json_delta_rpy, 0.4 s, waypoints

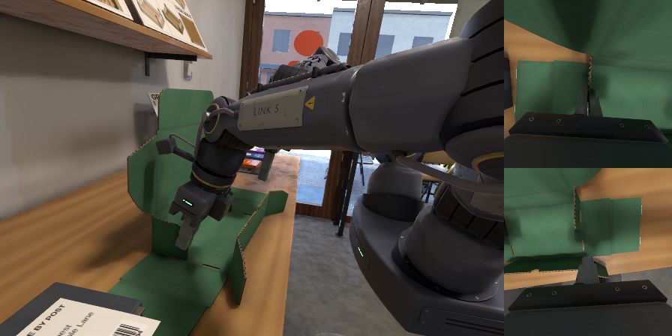R 423 12 927, 18 2 -98, -11 -99 -4, 0. L 523 245 864, 34 -4 -94, -12 -99 0, 2. Base. Camera 355 634 1125, 15 -95 -28, -98 -18 9

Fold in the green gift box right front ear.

{"right": {"position": {"x": -61.6, "y": 12.0, "z": -34.2}, "rotation": {"roll": -6.6, "pitch": 2.7, "yaw": -0.5}, "grip": 0.01}, "left": {"position": {"x": -0.5, "y": 0.0, "z": -8.6}, "rotation": {"roll": 0.1, "pitch": 0.6, "yaw": -0.6}, "grip": 0.00}}
